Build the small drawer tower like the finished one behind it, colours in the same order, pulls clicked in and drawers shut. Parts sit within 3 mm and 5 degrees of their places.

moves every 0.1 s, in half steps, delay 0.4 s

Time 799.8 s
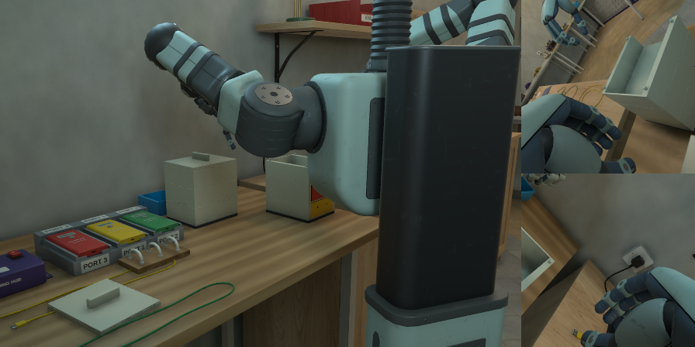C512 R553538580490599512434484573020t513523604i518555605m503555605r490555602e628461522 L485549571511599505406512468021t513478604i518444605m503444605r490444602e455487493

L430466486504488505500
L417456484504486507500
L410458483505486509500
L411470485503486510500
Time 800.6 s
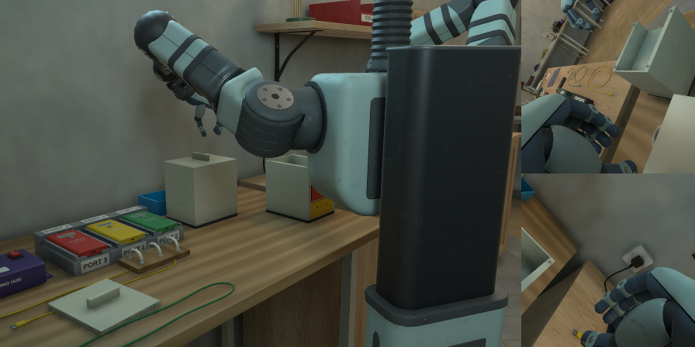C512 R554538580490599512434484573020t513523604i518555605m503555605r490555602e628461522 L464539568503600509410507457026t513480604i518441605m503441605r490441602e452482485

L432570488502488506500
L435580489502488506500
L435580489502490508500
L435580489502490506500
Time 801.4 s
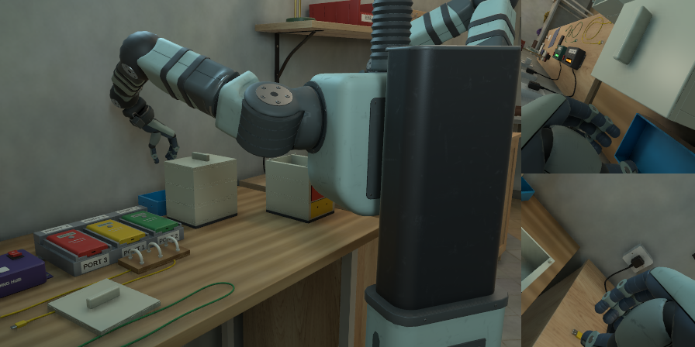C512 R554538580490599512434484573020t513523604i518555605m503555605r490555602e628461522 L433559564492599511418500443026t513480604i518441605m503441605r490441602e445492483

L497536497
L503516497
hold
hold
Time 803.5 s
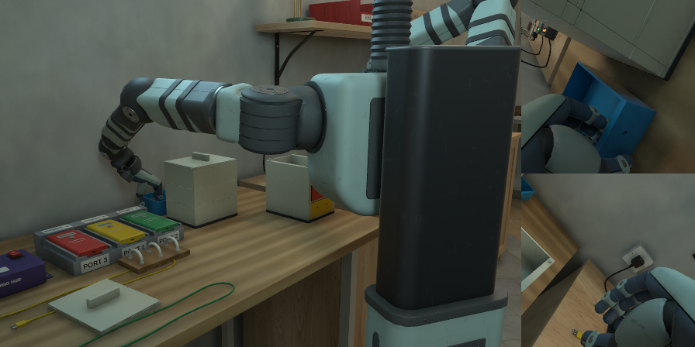C512 R554538580490599512434484573020t513523604i518555605m503555605r490555602e628461522 L423590562488599511422498438016t513474604i518446605m503444605r490444602e443513488

Li500504500r500505500
Lt500497500i500504500m500505500r500505500
Lt500497500i500504500m500505500r500505500
Lt500497500i500504500m500505500r500505500
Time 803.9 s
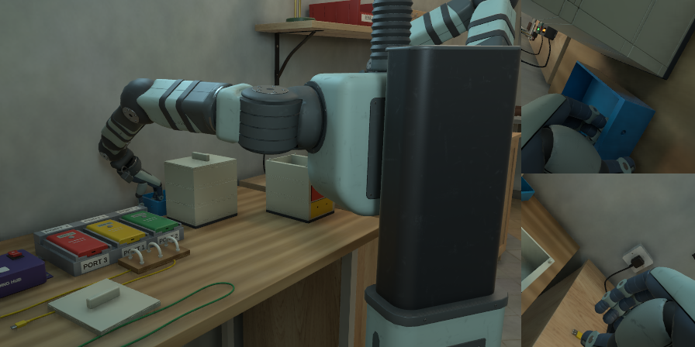C512 R554538580490599512434484573020t513523604i518555605m503555605r490555602e628461522 L423590562488599511422498438017t513476604i518445605m503446605r490446602e443513488

Lt500497500i500505500m500505500r500506500
Lt499496500i500505500m500505500r500505500
Lt499501500i500505500m500501500
Lt500497499i500501499m501501499r500503500
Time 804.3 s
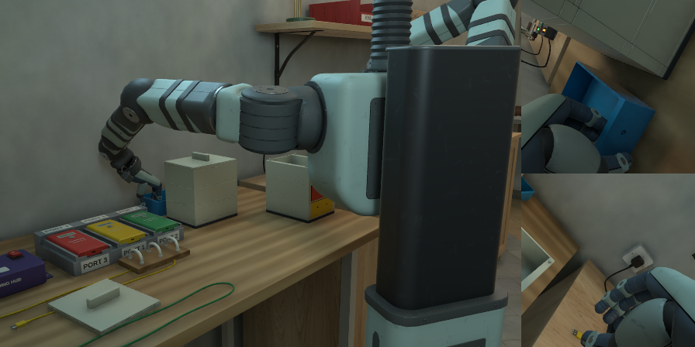C512 R554538580490599512434484573020t513523604i518555605m503555605r490555602e628461522 L423590562488599511422498438008t513472604i518450605m503452605r490452602e443513488

Lt501491497i500503498m501501498
Lt501487495i499504497m500503498
L504498499502502499500t501488496m500503499r500503499
L503494497505504496500
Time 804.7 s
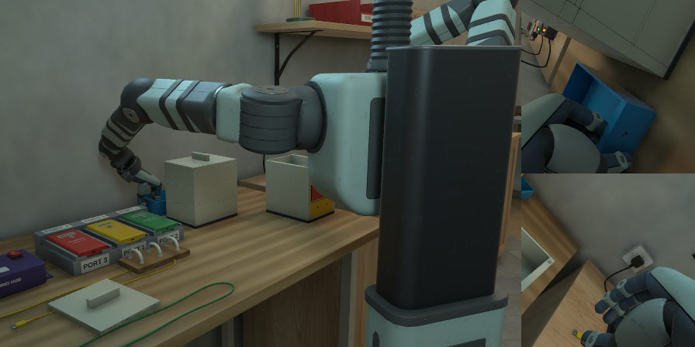C512 R554538580490599512434484573020t513523604i518555605m503555605r490555602e628461522 L423590562488599511422498438005t513472605i518454606m503455606r490457603e443513488

L501490496512508490500i500506498
L499486496518512483500t500490497
L496476495518514483500r501501499
L498456494515512486500
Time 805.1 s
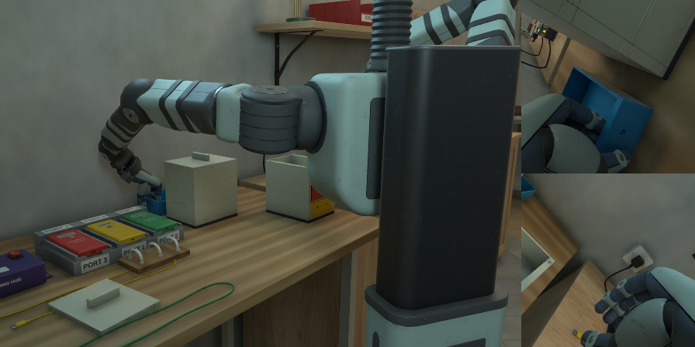C512 R554538580490599512434484573020t513523604i518555605m503555605r490555602e628461522 L423590563489599512421499439002t513469604i517453605m503455605r489458603e443513488

L501432496510508491500
L504412499t499491497i499508497m500504498r500503498
L506402498
L505400496502500499500
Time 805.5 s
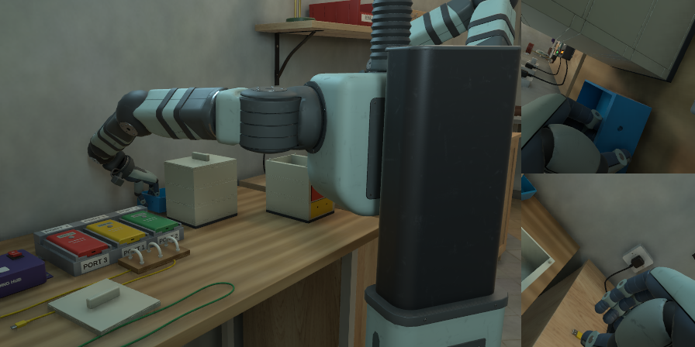C512 R553538580490599512434484573020t513523604i518555605m503555605r490555602e628461522 L423586562501597523417514446002t514469604i518452605m503455605r489458603e441519485

L503402497
L502402499500500500500
L504408499
L504416499
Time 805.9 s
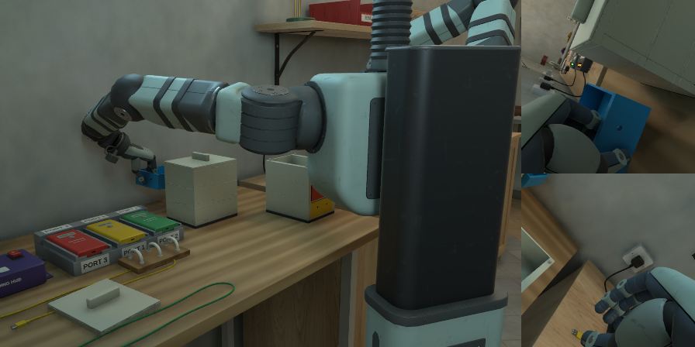C512 R554538580490599512434484573020t513523604i518555605m503555605r490555602e628461522 L423569562504596526416518449002t514469604i517452605m503455605r489459602e440511482

L503434497
L503456497
L503476497
hold
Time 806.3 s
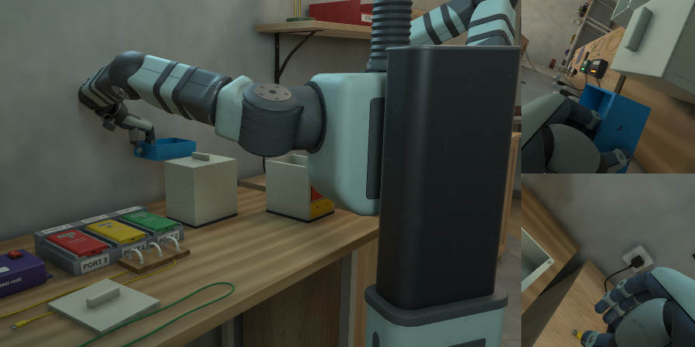C512 R553538580490599512434484573020t513523604i518555605m503555605r490555602e628461522 L423550562504596527416518449002t514469604i517452605m503456605r489459602e440501480

hold
hold
hold
Lt498492497
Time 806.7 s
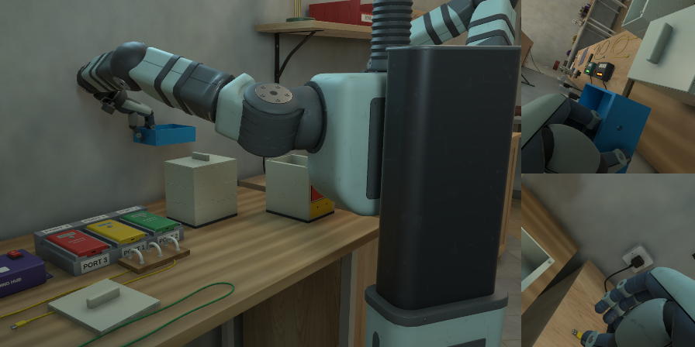C512 R554538580490599512434484573020t513523604i518555605m503555605r490555602e628461522 L423542562504596527416518449002t514469604i517452605m503456605r489459602e441496480

hold
L506496498
hold
hold
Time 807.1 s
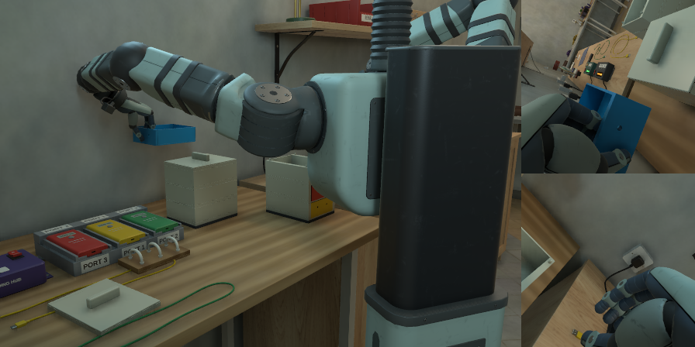C512 R554538580490599512434484573020t513523604i518555605m503555605r490555602e628461522 L423542562504596527416518449002t514469604i517452605m503456605r489459602e441496480

hold
B498498500
B491491500
B481482500
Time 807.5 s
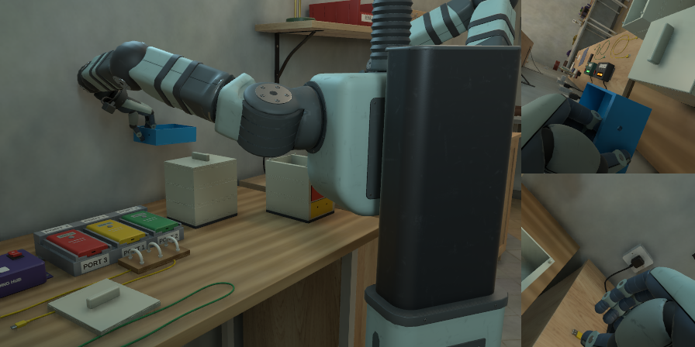C512 R554538580490599512434484573020t513523604i518555605m503555605r490555602e628461522 L423542562504596527416518449002t513469604i517452605m503456605r489459602e441496480

L510492493 B471473500
B463465500
B457459500
B453456500
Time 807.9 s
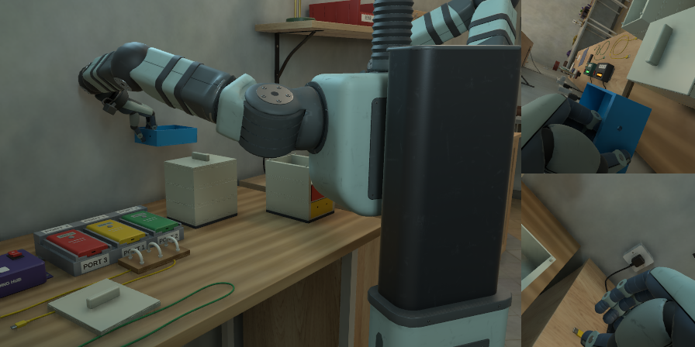C512 R555539579491599512434485573020t513523604i518555605m503555605r490555602e630461521 L425543562505596526416518449002t513469604i517452605m503456605r489459602e443496479

B452455500
B454456500
B458460500
B464466500
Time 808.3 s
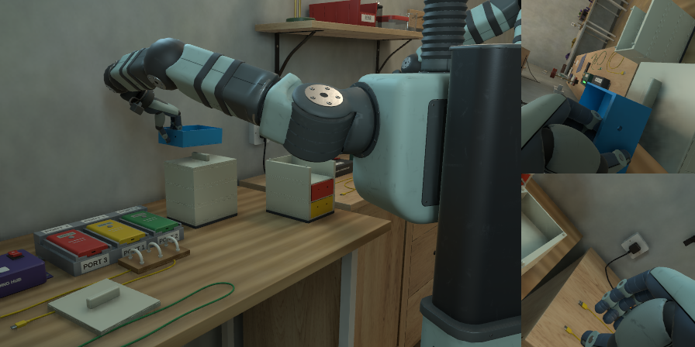C512 R576538568490599513434484573020t513523604i518555605m503555605r490555602e648461512 L445541551504596527416518449002t513469604i517452605m503456605r489459602e460495469

Lt497492497r501501500 B471474500
B481482500
L494504500 B491491500
hold
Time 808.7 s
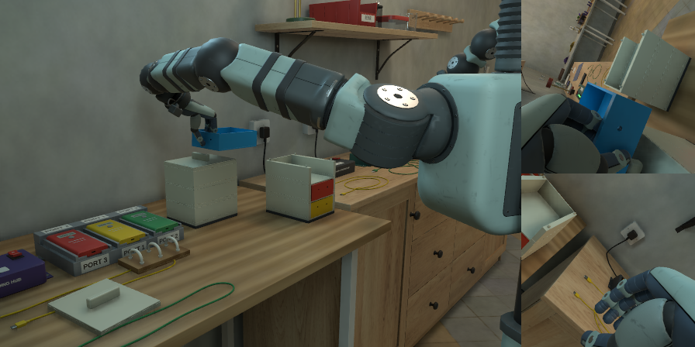C512 R599538556490599513434484573020t513523604i518555605m503555605r490555602e670461500 L469541539504596527416518449002t513469604i517452605m503456605r489459602e484496457

hold
hold
hold
hold
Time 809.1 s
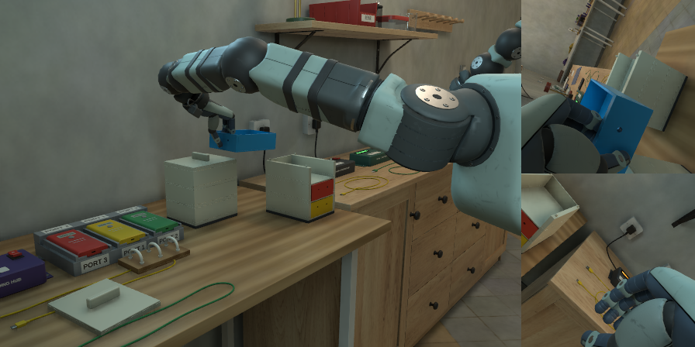C512 R607538552490599513434484573020t513523604i518555605m503555605r490555602e681461494 L477541534504596527416518449002t512469604i517453605m503455605r489457603e495497452

Lt499492498r501503498
hold
hold
hold
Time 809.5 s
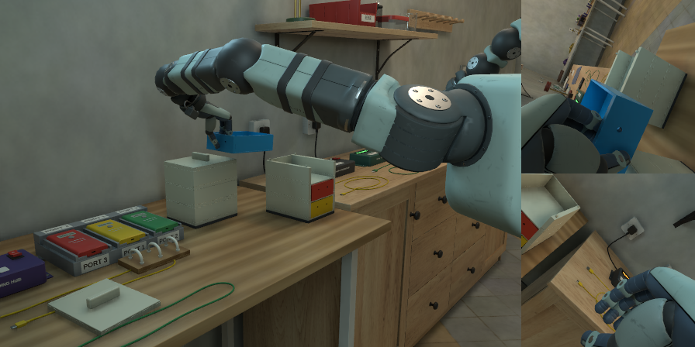C512 R606538552490599512434484573020t513523604i518555605m503555605r490555602e681461494 L476542535504596527416518449002t512469604i517453605m503455605r489457603e494496452

Lt499491497i501507498r500501499
L508496498500496500500
L519494501500490500500
L537492504501478498500
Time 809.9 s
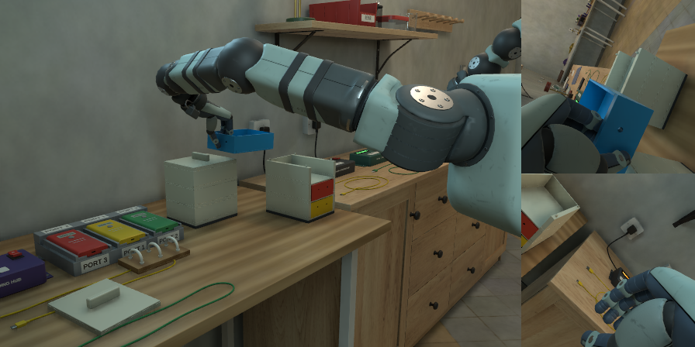C512 R606538552490599512434484573020t513523604i518555605m503555605r490555602e681461494 L476542535504596527416518449003t512470604i517453605m503456605r490458602e494496452

L560488508501462496500
L580486511500448494500
L591484514500442492500
L594488516500440492500
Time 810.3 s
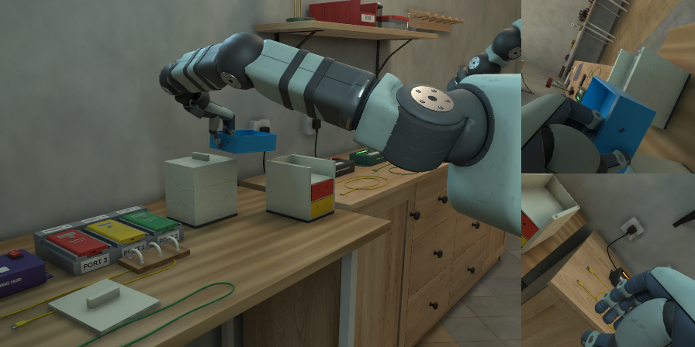C512 R606538552490599512434484573020t513523604i518555605m503555605r490555602e681461494 L478541535503596527419518445002t512470604i518453606m503455605r490457602e494494450

L592490516500438494500
L592494516500438494500
L592500518502438493500e537464527
L592508518503438495500e549464551
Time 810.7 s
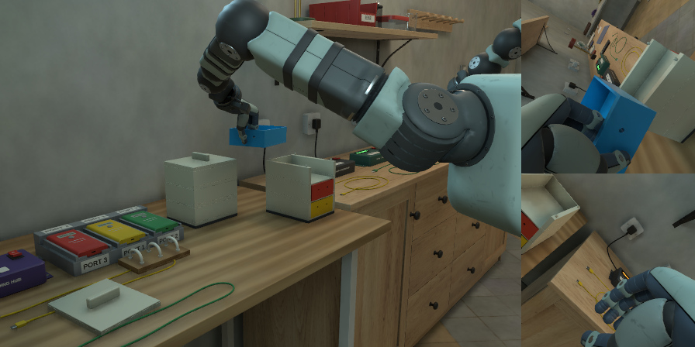C512 R606538552490599512434484573020t513523604i518555605m503555605r490555602e681461494 L494539538498596527446522419002t512470604i518453606m503455605r490457602e495483440

L592514518505438495500
L593516520505438495500
L593520520507438494500
L590520517507442496500
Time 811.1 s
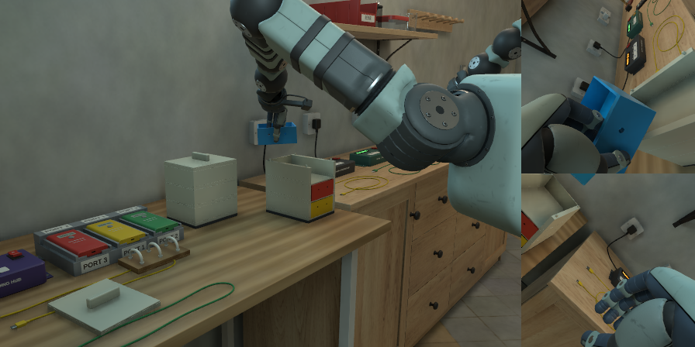C512 R606538552490599512434484573020t513523604i518555605m503555605r490555602e681461494 L512539542492596525487524404002t512470604i518453606m503455605r490457602e501474440

L577524514507448496500t500491497m501505497
L557524509505460496500
L528514503503478497500
hold
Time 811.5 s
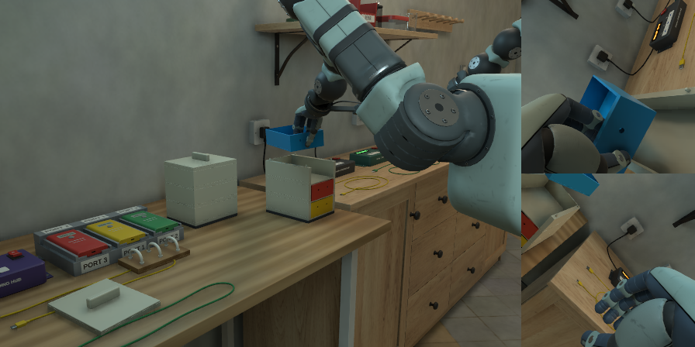C512 R606538552490599512434484573020t513523604i518555605m503555605r490555602e681461494 L531543546484596523529527408002t512470604i518453606m503455605r490457602e519467456

hold
hold
hold
hold
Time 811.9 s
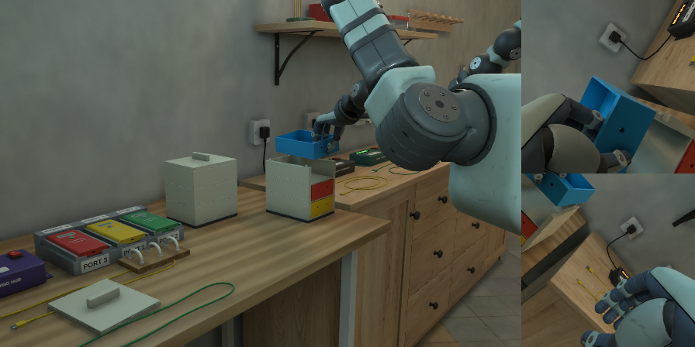C512 R607539552490599512434484573020t513523604i518555605m503555605r490555602e681461494 L541547549481596522550529418002t513470604i519453606m504456605r490457602e538468470

L496498499
hold
L496498499500500500500
hold
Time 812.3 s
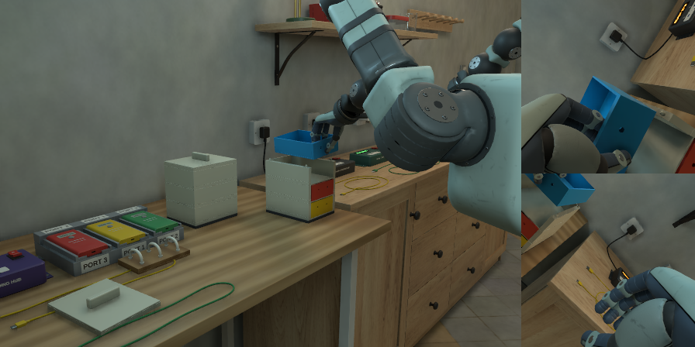C512 R607538552490599512434484573020t513523604i518555605m503555605r490555602e681461494 L541547548481596522550528418002t513470604i519453606m504456605r490457602e538468470

hold
L501502498500498500500
L501504498502496499500
L499508498504492499500t501491497i499507497
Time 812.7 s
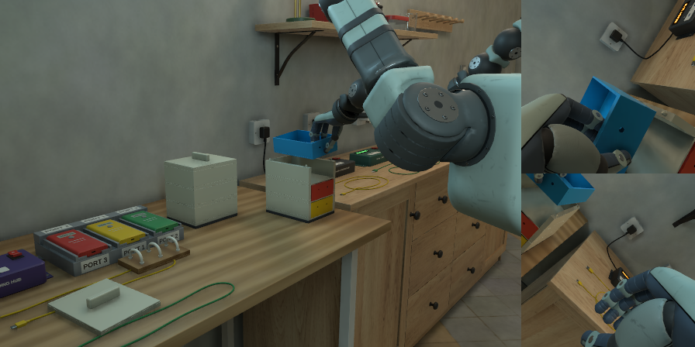C512 R607538552490599512434484573020t513523604i518555605m503555605r490555602e681461494 L540547549481596522550528418002t513470604i519453606m504456605r490457602e538468470

L500510500503488497500
L500516500501488498500
L500518500501492498500
L499516498502496499500
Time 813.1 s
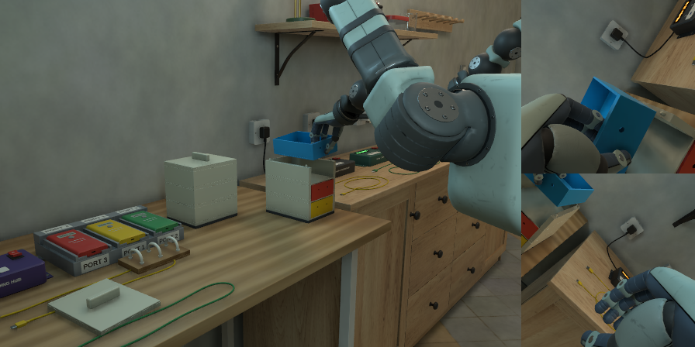C512 R607538552490599512434484573020t513523604i518555605m503555605r490555602e681461494 L540548549481596522552529419002t513470604i519453606m504456605r490457602e538468470

L496512495502496499500
L496508493500496500500
L494504493499496502500
L495504497495496505500
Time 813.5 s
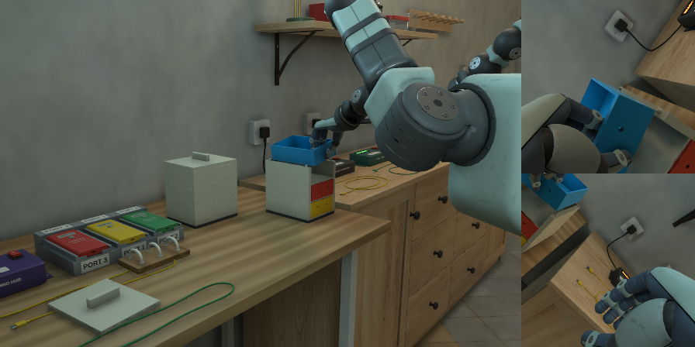C512 R607538552490599512434484573020t513523604i518555605m503555605r490555602e681461494 L540551549482596522558528424002t514470604i518453605m504456605r490457602e540471473

L498506499493498506500
L502510499492500508500
L504516499490502509500
L504522499490502509500
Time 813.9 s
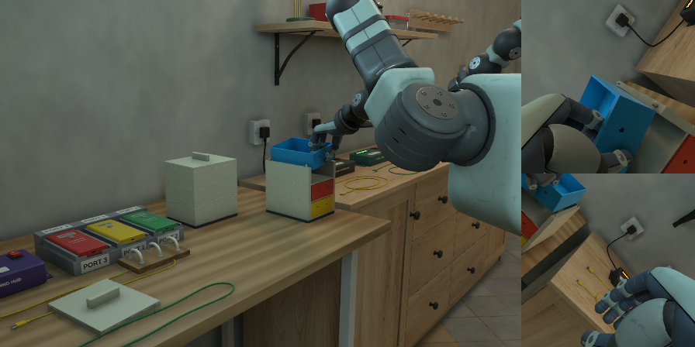C512 R607538552490599512434484573020t513523604i518555605m503555605r490555602e681461494 L539553549480596521560529425002t514470604i518454605m504456605r490457602e541472474

L502526499492502508500
L500528500493502506500
L498526501497502503500
L498522501
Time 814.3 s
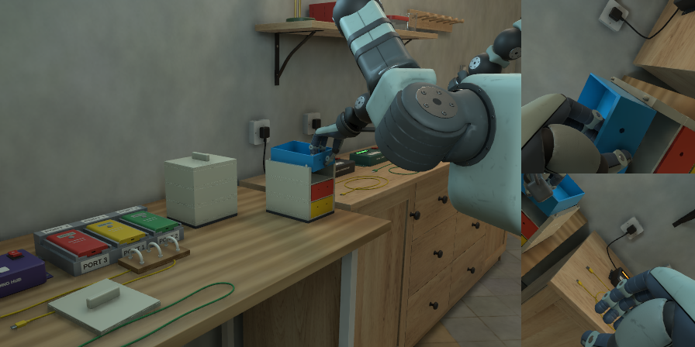C512 R607538552490599512434484573020t513523604i518555605m503555605r490555602e681461494 L540556549475596514558527423002t514470604i518454605m504456605r490457602e545474477

L498518501500502500500
L498510501
L498506499
L498502499
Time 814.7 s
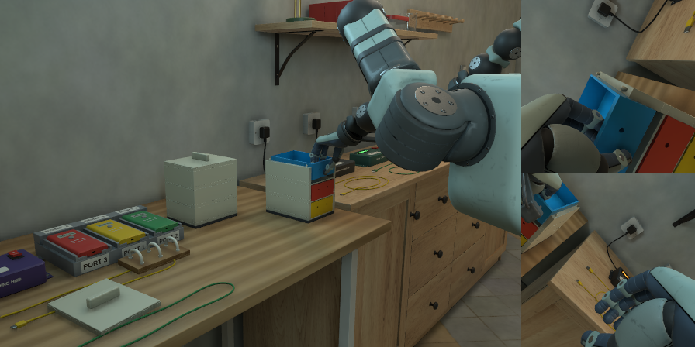C512 R607538552490599512434484573020t513523604i518555605m503555605r490555602e681461494 L540562549471595511556526421002t514470604i518454605m504456605r490457602e547478480

hold
hold
Lt500495499i499503499m500502499r500501500
Lt500501500i500501500m500501500r500500501
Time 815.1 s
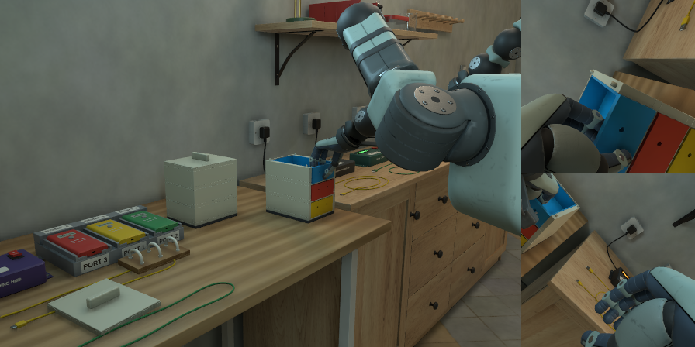C512 R607538552490599512434484573020t513523604i518555605m503555605r490555602e681461494 L539564550471595511555526421002t514470604i518454605m504456605r490457602e547479481

Li500499500m500499500r500499500
Lt500501500
Li500499500m500499500r500498499
Lt500501500i500499500m500498500
Lt500505500i500494500m500495500r500495500
Lt500507500i500493500m500491500r500492500
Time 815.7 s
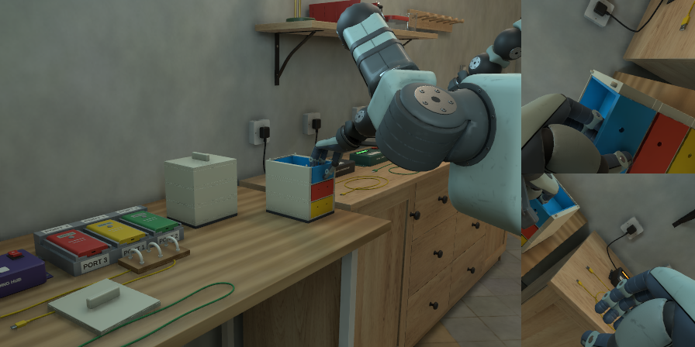C512 R607538552490599512434484573020t513523604i518555605m503555605r490555602e681461494 L539564550471595511555526421005t514471604i518452606m504455605r490457603e547480481

Lt499505500r500492500
Lt499501500r500493500
hold
hold
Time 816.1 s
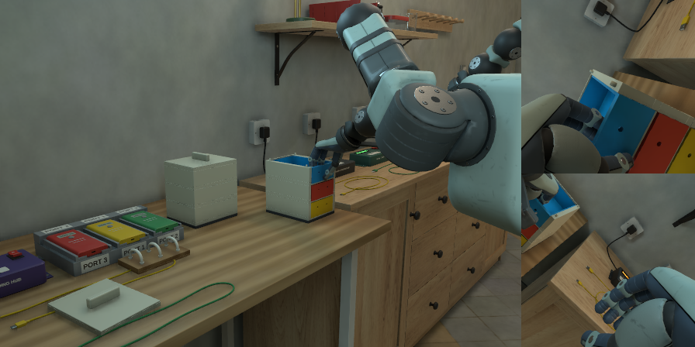C512 R607538552490599512434484573020t513523604i518555605m503555605r490555602e681461494 L539564550471595511555526421012t513474604i518449605m504451605r490453602e547480481

hold
hold
hold
hold
L499492496
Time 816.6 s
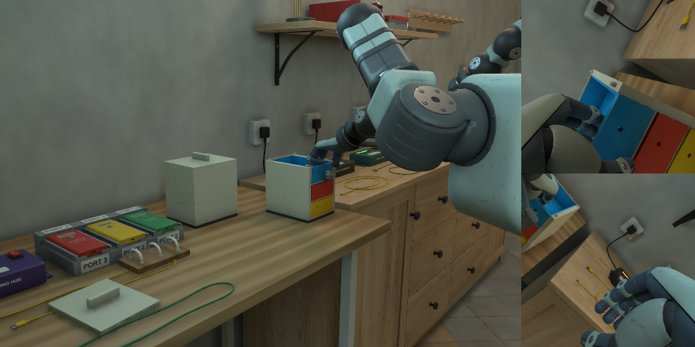C512 R607538552490599512434484573020t513523604i518555605m503555605r490555602e681461494 L539564550471595511555526421019t513477604i518445606m504445605r490444602e547480481

L499482496
L499466498
L499450498
L499440498e492474479
L499438496e492474479
L499452496
L499474498
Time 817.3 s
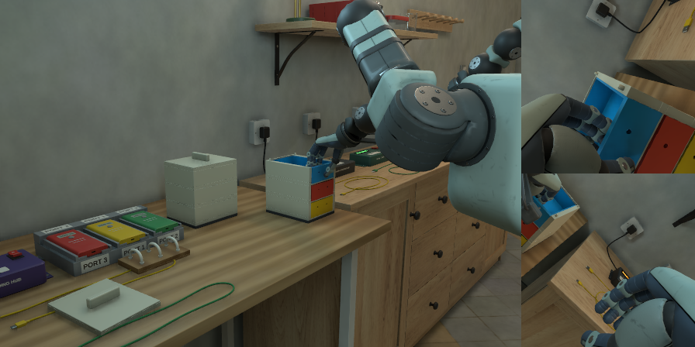C512 R607538552490599512434484573020t513523604i518555605m503555605r490555602e681461494 L539561550471595511555526421019t513477604i518445606m504445605r490444602e547477480

hold
hold
hold
hold
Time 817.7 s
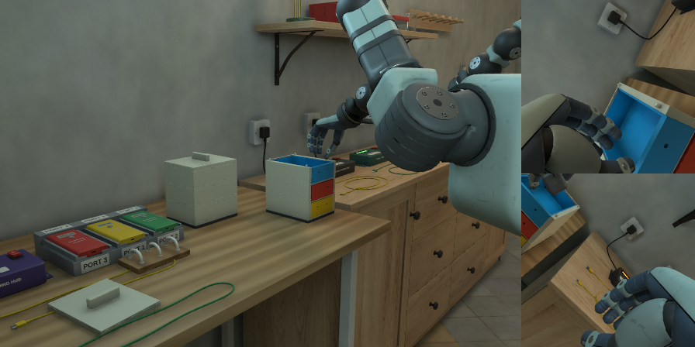C512 R607538552490599512434484573020t513523604i518555605m503555605r490555602e681461494 L539549550471595511555526421019t512477604i518444606m504445605r490444602e546472475

hold
L498500494
hold
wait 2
B501498503
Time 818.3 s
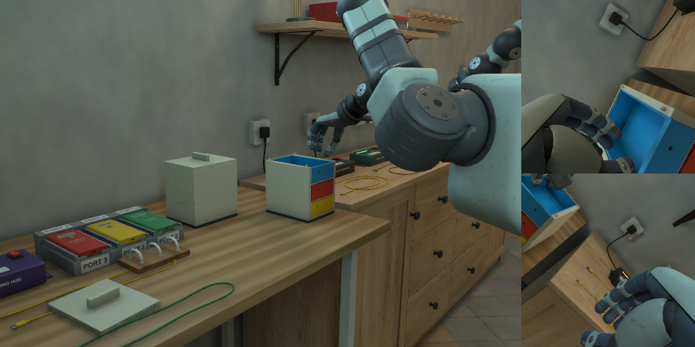C512 R607538552490599512434484573020t513523604i518555605m503555605r490555602e681461494 L539549550471595511555526421019t512477604i518444606m504445605r490444602e546471475

B505493513
B511486528
B518478543
B523472556
B527467566
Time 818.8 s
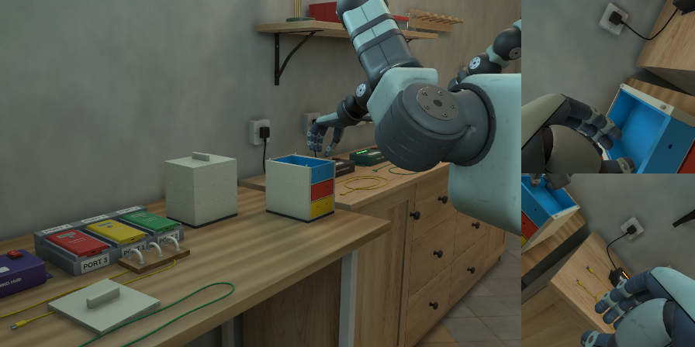C512 R607538552490599512434484573020t513523604i518555605m503555605r490555602e681461494 L539549550471595511555526421019t512477604i518444606m504445605r490444602e546471475

B530464572
B532462576
B531463575
B529464572
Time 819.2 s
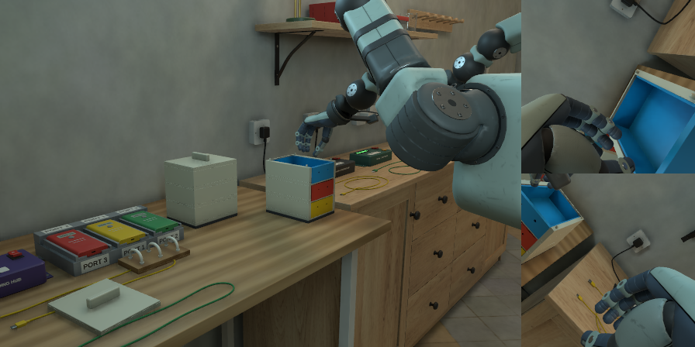C512 R597538559489599511426484565020t513523604i518555605m503555605r490555602e677461511 L530549549470595508564526428019t512477604i518444606m504445605r490444602e546472476

B527467566
B523472557
B518478545
B512485531
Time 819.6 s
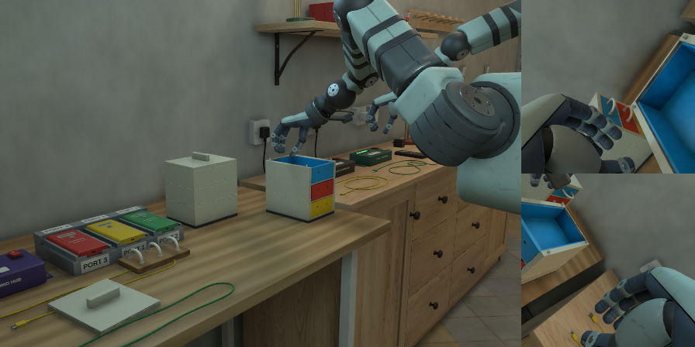C512 R577539571487599508414484548020t513523604i518555605m503555605r490555602e666461540 L514549547469595501578526443019t512477604i518444606m504445605r490444602e545471478

B506492515
hold
hold
hold
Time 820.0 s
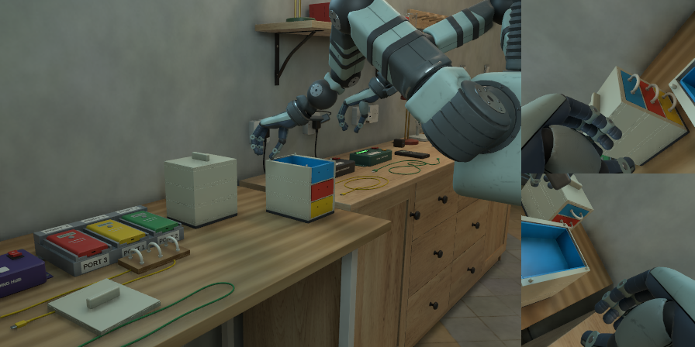C512 R560539576485599506407484533020t513523604i518555605m503555605r490555602e653461560 L502549542470595496586526457019t512477604i518444606m504445605r490444602e544471479

hold
hold
hold
hold
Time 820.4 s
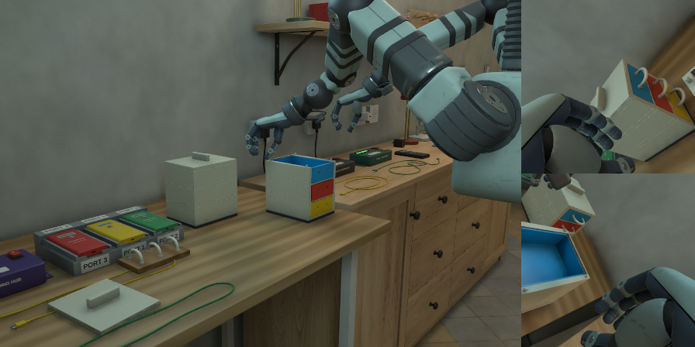C512 R557538576485599506406484530020t513523604i518555605m503555605r490555602e651461563 L500549540470595495588526459019t512477604i518444606m504445605r490444602e544471479

hold
L494500485t500502500i499498500m500497500r500497500
L483502469501502498500t500506500i499494500m500494500r500494500
L466504445501506496500
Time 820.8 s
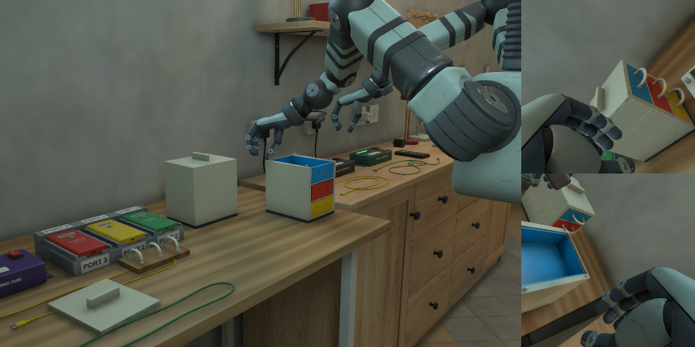C512 R557539577485599506406484530020t513523604i518555605m503555605r490555602e651461563 L500549541470595495588526459019t512477604i518444606m504445605r490444602e544471479

L453504422500508494500
L445506407502508491500
L442508402502510491500
L442510402502510491500
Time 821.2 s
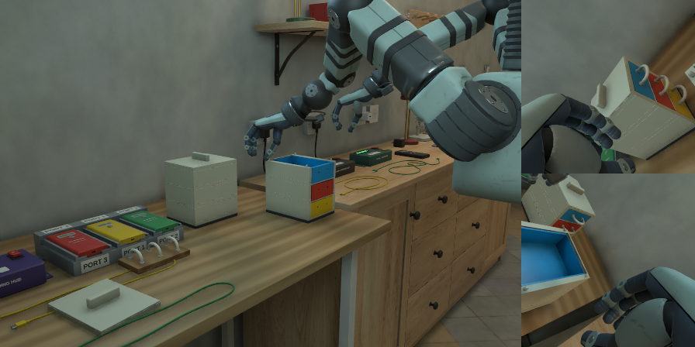C512 R558538576485599506406484530020t513523604i518555605m503555605r490555602e651461563 L499549538470595495587525459024t512479604i517442606m504442605r490442602e542471477

L442512404500510494500
L443518406500508494500e458526387
L443520406500508492500
L443522406500508492500
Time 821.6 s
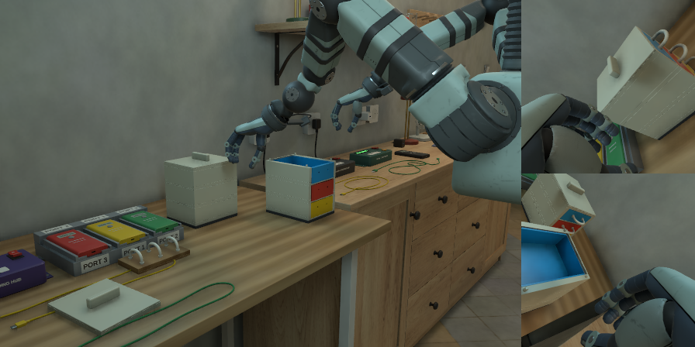C512 R557538576485599506406484530020t513523604i518555605m503555605r490555602e651461563 L488551521475597498586521453031t512482604i517439606m504439605r490438602e531468458

L442522404500510492500
L443522406500510494500
L443524408500508494500
L445526407500508492500
